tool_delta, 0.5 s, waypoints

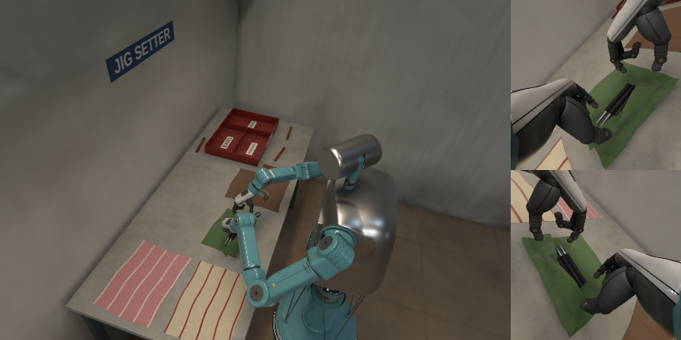R 18 1221 1066, 9 98 -15, -100 8 -4, 32, tips 15 14 124, 15 79 125, 7 43 75. L -24 1220 939, 16 99 6, 80 -9 -60, 32, tips 15 -14 124, 15 -79 125, 7 -44 74. Base. Camera 1292, 4 66 75, 100 -6 0

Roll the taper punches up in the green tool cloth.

R469521488496487467505t500495500i500504500m500500500 L470474489504487535506t500504500i500496500m500500500 B500500500
